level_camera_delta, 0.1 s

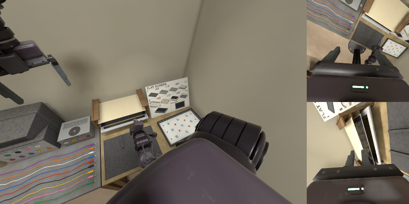R -119 582 357, -33 44 83, -10 86 -50, 21. L -330 203 238, 0 100 0, 73 0 68, 110. Base. Head -43 47. Camera 806, 0 73 68, 100 0 0

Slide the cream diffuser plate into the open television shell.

R464491483511493487500 L500500500500500500500 B500500500 E500500
